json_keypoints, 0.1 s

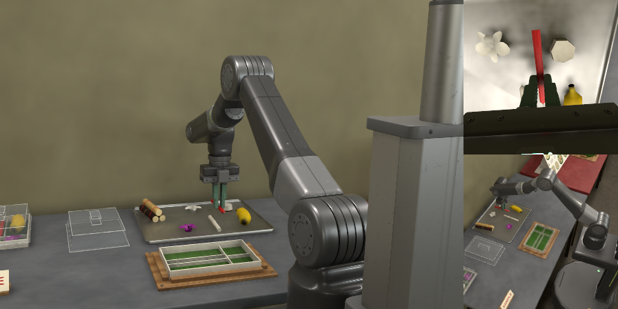R 744 -43 39, 0 0 -100, -5 -100 0, 10. Base. Camera -664 474 504, 91 -36 -20, -36 -93 2
{"arm": {"points": [744.0, -42.8, 159.5, 744.9, -27.8, 39.5, 743.6, -57.6, 39.5]}, "base": [0.0, 0.0, 0.000]}

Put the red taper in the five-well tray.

{"arm": {"points": [715.8, -28.1, 189.7, 714.8, -14.4, 69.7, 717.1, -41.6, 69.6]}, "base": [-0.1, 0.0, 0.000]}
